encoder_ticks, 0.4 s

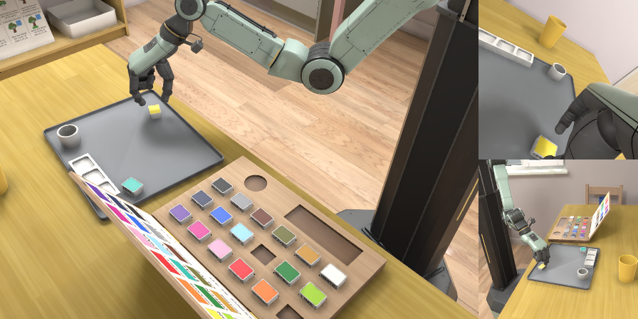R joints 44 27 90 18 -84 -27, 590 -383 921, 0 0 -100, 97 -24 0, 22, tips 19 27 149, 20 85 150, 8 52 89, -13 49 79. Torso joints 663. Base. Camera 865 564 1607, -36 -64 -68, -87 49 0
2548,2350,3076,2250,1089,1744,22,19,27,149,20,85,150,8,52,89,-13,49,79,663,0,0,2048

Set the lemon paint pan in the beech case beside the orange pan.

2548,2345,3077,2250,1097,1745,22,20,27,149,20,85,150,8,52,89,-13,49,79,662,0,0,2048
